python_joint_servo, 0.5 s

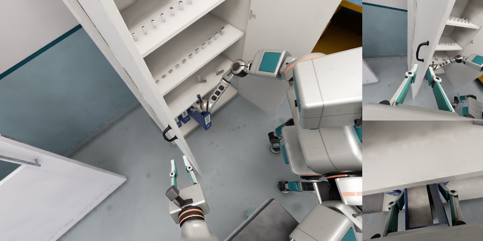R joints 111 36 -108 66 51 -69 -45, 804 -477 338, 42 -49 -77, -76 -65 0, 96. L joints 151 40 -52 70 -94 101 -59, 783 192 1093, 27 -82 -50, -95 -31 0, 30. Torso joints 10. Camera 660 323 1689, 18 -44 -88, -98 -2 -19
right.servo_j([1.945, 0.634, -1.880, 1.159, 0.884, -1.205, -0.786])
right.gripper.move(0.096)
left.servo_j([2.628, 0.693, -0.911, 1.225, -1.636, 1.764, -1.035])
left.gripper.move(0.030)
torso.move(0.010)

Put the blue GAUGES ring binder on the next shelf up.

right.servo_j([1.950, 0.634, -1.873, 1.132, 0.903, -1.172, -0.829])
right.gripper.move(0.056)
left.servo_j([2.628, 0.693, -0.912, 1.224, -1.636, 1.765, -1.036])
